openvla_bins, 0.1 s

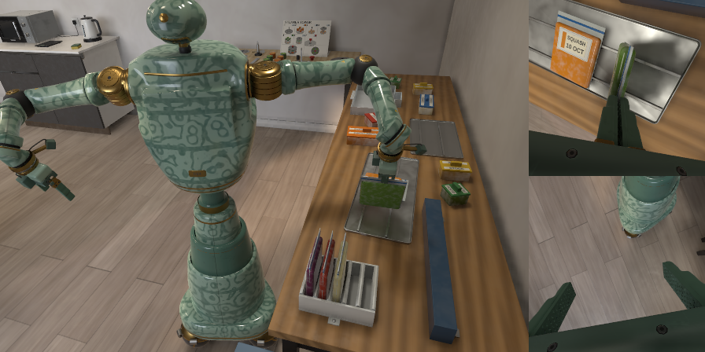R -631 47 1091, 21 60 77, 88 22 -41, 110. L 381 6 1136, 16 58 80, -25 81 -53, 2. Base. Camera 1702, -6 -83 -55

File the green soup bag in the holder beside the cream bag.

128 128 128 128 128 128 255 129 117 126 114 127 131 0 128 128 128
